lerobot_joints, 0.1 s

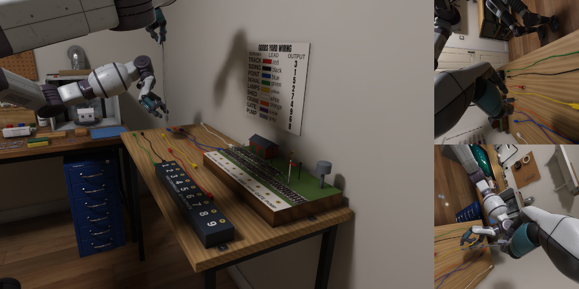R joints 132 -5 -75 57 117 -70 -70, 735 371 471, 35 26 -90, -58 81 0, 0, tips 24 45 153, 26 71 155, 9 56 79. L joints 67 53 -18 82 107 -99 -135, 740 427 150, 55 -43 -72, 70 70 12, 17, tips 21 -32 153, 23 -84 155, 9 -55 93. Torso joints 430. Base. Camera 417 -832 445, 41 85 -33, 90 -43 1
{"right_j1.pos": 132.0, "right_j2.pos": -5.4, "right_j3.pos": -75.5, "right_j4.pos": 57.0, "right_j5.pos": 117.2, "right_j6.pos": -70.0, "right_j7.pos": -69.6, "right_grip.pos": 0, "right_thumb_x.pos": 23.5, "right_thumb_y.pos": 45.0, "right_thumb_z.pos": 152.9, "right_index_x.pos": 25.8, "right_index_y.pos": 70.9, "right_index_z.pos": 154.7, "right_middle_x.pos": 8.5, "right_middle_y.pos": 55.8, "right_middle_z.pos": 78.8, "left_j1.pos": 67.1, "left_j2.pos": 53.4, "left_j3.pos": -17.7, "left_j4.pos": 81.8, "left_j5.pos": 107.0, "left_j6.pos": -99.0, "left_j7.pos": -135.1, "left_grip.pos": 15, "left_thumb_x.pos": 21.5, "left_thumb_y.pos": -31.7, "left_thumb_z.pos": 153.0, "left_index_x.pos": 22.6, "left_index_y.pos": -84.4, "left_index_z.pos": 155.0, "left_middle_x.pos": 8.7, "left_middle_y.pos": -54.5, "left_middle_z.pos": 92.7, "t1.pos": 430.2, "forward.pos": 0.0, "left.pos": 0.0, "turn_left.pos": 0.0}

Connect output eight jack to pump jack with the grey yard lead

{"right_j1.pos": 132.0, "right_j2.pos": -5.4, "right_j3.pos": -75.5, "right_j4.pos": 57.0, "right_j5.pos": 117.2, "right_j6.pos": -70.0, "right_j7.pos": -69.6, "right_grip.pos": 0, "right_thumb_x.pos": 27.1, "right_thumb_y.pos": 65.8, "right_thumb_z.pos": 145.1, "right_index_x.pos": 28.4, "right_index_y.pos": 50.7, "right_index_z.pos": 146.3, "right_middle_x.pos": 8.5, "right_middle_y.pos": 55.4, "right_middle_z.pos": 78.8, "left_j1.pos": 67.8, "left_j2.pos": 52.3, "left_j3.pos": -18.3, "left_j4.pos": 81.5, "left_j5.pos": 105.8, "left_j6.pos": -98.2, "left_j7.pos": -135.3, "left_grip.pos": 14, "left_thumb_x.pos": 21.4, "left_thumb_y.pos": -31.4, "left_thumb_z.pos": 153.3, "left_index_x.pos": 22.6, "left_index_y.pos": -84.2, "left_index_z.pos": 155.0, "left_middle_x.pos": 8.7, "left_middle_y.pos": -54.6, "left_middle_z.pos": 92.9, "t1.pos": 430.3, "forward.pos": 0.0, "left.pos": 0.1, "turn_left.pos": 0.0}
